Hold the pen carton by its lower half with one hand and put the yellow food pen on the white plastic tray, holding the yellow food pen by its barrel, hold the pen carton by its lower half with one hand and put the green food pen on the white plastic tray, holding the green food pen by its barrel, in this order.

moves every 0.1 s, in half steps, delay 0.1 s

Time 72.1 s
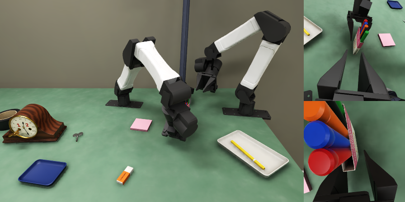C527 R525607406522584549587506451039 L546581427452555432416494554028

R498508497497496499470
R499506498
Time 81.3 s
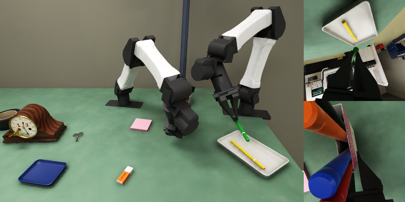C527 R525606406521585548587506451011 L568592384524574437593465494009

L500538490506444530500
L507542493506444527500
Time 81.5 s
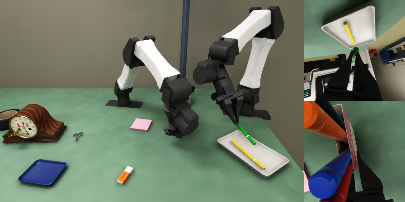C527 R525606406521585548587506451011 L569595383528576441595470506009

L511544495507442524500
L521546498508442519500
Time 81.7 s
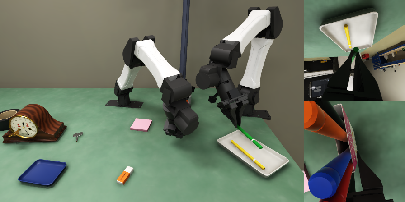C527 R525606406521585548587506451011 L570598382531578446595475518009

L527546504510444515500
L529542507510452510500
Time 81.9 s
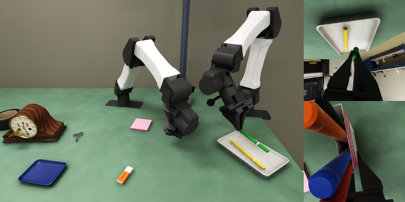C527 R525606406521585548587506451011 L572601381535580452593478531009

L527534508509462506500
L518524509
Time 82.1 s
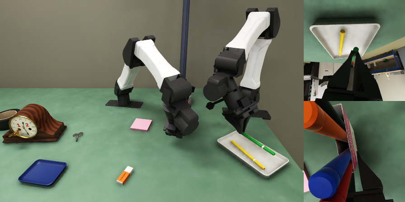C527 R525606406521585548587506451011 L575604381539582458589479541009

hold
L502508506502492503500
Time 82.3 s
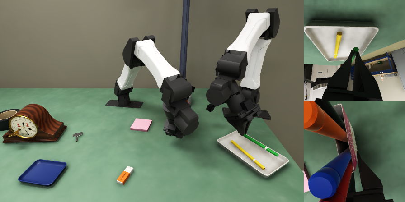C527 R525606406521585548587506451011 L576605382541583462586478546009

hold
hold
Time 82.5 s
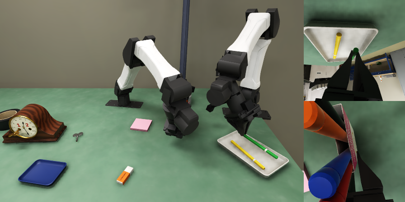C527 R525606406521585548587506451011 L576606382541583462586479547009

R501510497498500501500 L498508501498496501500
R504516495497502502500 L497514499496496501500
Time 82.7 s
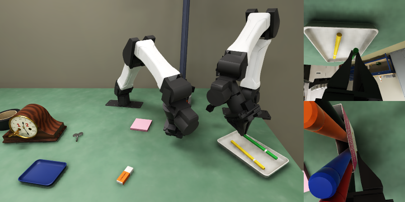C527 R525606406521585548587506451011 L576606382541583462586479547009

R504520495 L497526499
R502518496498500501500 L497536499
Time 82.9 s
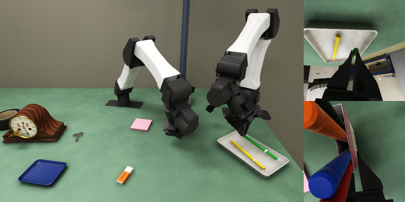C527 R526606406521585548587506451011 L576607382541583463585479547009

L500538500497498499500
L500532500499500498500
